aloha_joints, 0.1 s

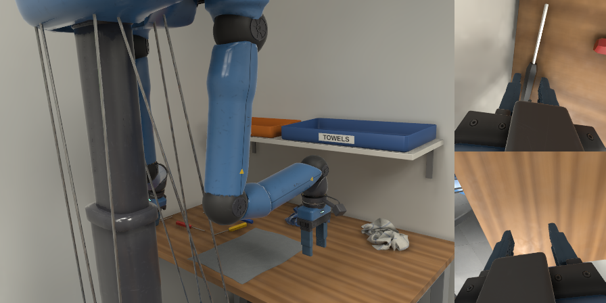R joints 3 -17 115 0 -98 -93, 330 -230 122, 0 0 -100, 100 0 0, 59. L joints 47 -2 82 -13 -67 -43, 304 524 27, 0 31 -95, 0 -95 -31, 31. Torso joints 792. Camera -565 -806 623, 69 69 -20, 70 -71 -5
[0.817, -0.042, 1.433, -0.233, -1.170, -0.752, 0.33, 0.059, -0.295, 2.004, 0.003, -1.707, -1.628, 0.63, 0.792]

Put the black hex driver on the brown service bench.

[0.817, -0.041, 1.431, -0.233, -1.168, -0.752, 0.33, 0.058, -0.294, 2.003, 0.003, -1.708, -1.627, 0.63, 0.792]
